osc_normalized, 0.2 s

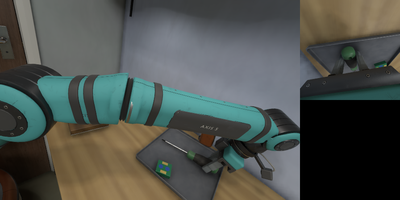R 962 -258 22, -21 31 -93, -84 -55 0, 35. Camera 584 -435 389, 43 78 -45, 90 -39 19

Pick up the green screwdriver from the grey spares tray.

[0.000, 0.000, 0.000, 0.000, 0.000, 0.000, 0.40]
